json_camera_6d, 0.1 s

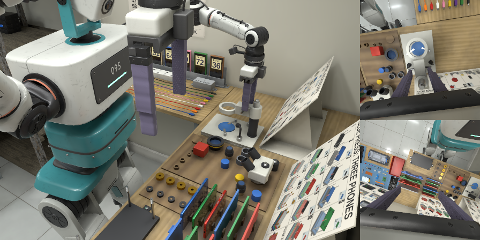R -24 -25 487, 2 83 55, 33 -53 78, 128. L 261 -61 1078, 2 83 55, 51 -48 71, 52. Base. Camera 1503, -2 -83 -55
{"right": {"position": [-0.024, -0.025, 0.487], "rotation": [-0.942, -0.172, 0.287, 0.335, -0.526, 0.782], "gripper": 0.128}, "left": {"position": [0.261, -0.061, 1.078], "rotation": [-0.858, -0.270, 0.436, 0.513, -0.481, 0.711], "gripper": 0.052}, "base": [0.000, 0.000, 0.000]}

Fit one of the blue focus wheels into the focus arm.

{"right": {"position": [-0.025, -0.026, 0.487], "rotation": [-0.942, -0.172, 0.287, 0.335, -0.526, 0.782], "gripper": 0.128}, "left": {"position": [0.259, -0.079, 1.062], "rotation": [-0.875, -0.245, 0.416, 0.482, -0.507, 0.715], "gripper": 0.052}, "base": [0.000, 0.000, 0.000]}
